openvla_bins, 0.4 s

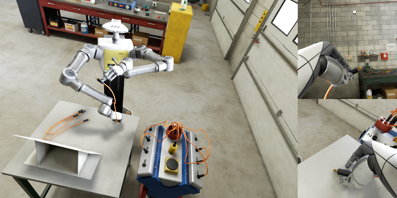R -276 183 1508, -21 54 81, 97 4 23, 15, tips 15 28 134, 16 73 136, 7 47 80, -11 43 71. L -278 -111 1043, -69 70 -17, -21 3 98, 0, tips 17 -41 133, 18 -61 134, 7 -48 68, -11 -46 61. Base. Camera 1200, 14 -73 -66

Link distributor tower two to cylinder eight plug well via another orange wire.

128 129 128 128 128 128 36 128 128 128 128 126 128 128 128 128 128 128 128 128 128 128 128 128 128 0 128 128 128 128 128 128 128 128 128 128 128 128 128 128 128
